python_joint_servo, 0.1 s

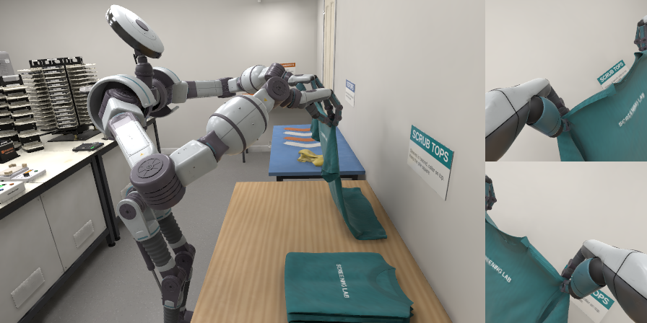R joints 68 54 -45 112 47 -50 32, 775 -203 492, 52 21 -83, 77 31 56, 0, tips 21 49 154, 31 65 156, 4 59 153. L joints 85 61 -67 113 45 -41 44, 769 202 494, 52 -22 -82, -76 31 -57, 0, tips 18 -49 153, 30 -62 155, 4 -61 154. Torso joints 558. Base. Camera 609 -1318 763, -13 93 -35, 99 11 -7
right.servo_j([1.194, 0.951, -0.787, 1.953, 0.812, -0.864, 0.563])
right.gripper.move(0.000)
right.move_thumb(0.021, 0.049, 0.154)
right.move_index(0.031, 0.065, 0.156)
right.move_middle(0.004, 0.059, 0.153)
left.servo_j([1.486, 1.064, -1.174, 1.968, 0.790, -0.719, 0.771])
left.gripper.move(0.000)
left.move_thumb(0.018, -0.049, 0.153)
left.move_index(0.030, -0.062, 0.155)
left.move_middle(0.004, -0.061, 0.154)
torso.move(0.558)
base.move(0.000, 0.000, 0.000)

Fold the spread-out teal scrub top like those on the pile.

right.servo_j([1.195, 0.952, -0.787, 1.953, 0.817, -0.867, 0.561])
right.gripper.move(0.001)
right.move_thumb(0.026, 0.086, 0.135)
right.move_index(0.028, 0.037, 0.142)
right.move_middle(0.007, 0.050, 0.148)
left.servo_j([1.490, 1.064, -1.176, 1.967, 0.800, -0.722, 0.763])
left.gripper.move(0.001)
left.move_thumb(0.026, -0.087, 0.136)
left.move_index(0.028, -0.037, 0.143)
left.move_middle(0.007, -0.051, 0.148)
